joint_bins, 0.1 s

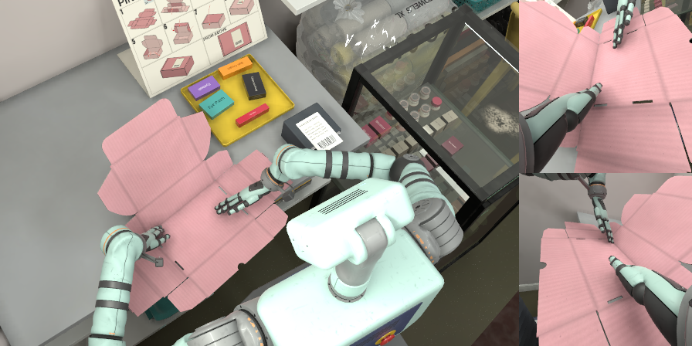R joints 39 39 -53 101 92 -65 23, 371 -32 857, -41 22 -89, 58 81 -6, 22, tips 46 87 62, 22 119 84, 0 126 88. L joints 17 46 -20 111 87 -96 30, 383 239 863, -31 4 -95, -75 60 27, 26, tips 46 -87 62, 23 -120 82, 14 -131 82. Torso joints 300. Base. Camera -184 380 2340, 39 -30 -87, -50 -86 7

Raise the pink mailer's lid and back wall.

128 128 128 128 128 128 128 24 128 128 128 128 128 128 128 128 128 129 127 128 127 128 128 127 74 128 128 128 128 128 128 127 129 128 128 128 128 128
